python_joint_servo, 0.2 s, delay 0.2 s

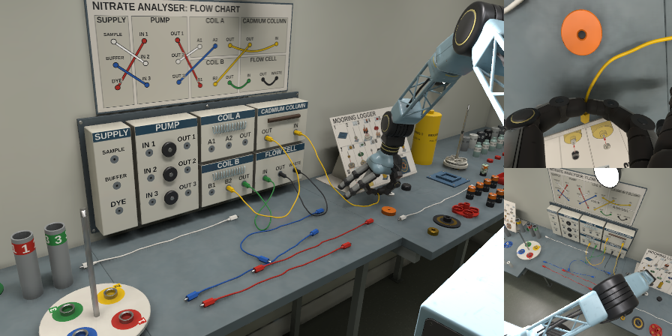R joints 50 60 11 78 -9 33 -94, 683 -569 32, 17 -6 -98, 57 82 5, 0, tips 0 -14 157, 30 121 160, 0 5 160, -30 121 160. Torso joints 522. Base. Camera 13 701 652, 67 -65 -37, -68 -73 3
arm.servo_j([0.880, 1.055, 0.192, 1.353, -0.160, 0.582, -1.636])
arm.gripper.move(0.000)
arm.move_thumb(0.000, -0.014, 0.157)
arm.move_index(0.030, 0.121, 0.160)
arm.move_middle(0.000, 0.005, 0.160)
arm.move_ring(-0.030, 0.121, 0.160)
torso.move(0.522)
base.move(0.000, 0.000, 0.000)

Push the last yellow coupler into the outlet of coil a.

arm.servo_j([0.882, 1.042, 0.195, 1.355, -0.159, 0.596, -1.636])
arm.move_thumb(0.000, 0.002, 0.148)
arm.move_index(0.030, 0.109, 0.169)
arm.move_middle(0.000, -0.018, 0.143)
arm.move_ring(-0.030, 0.109, 0.169)
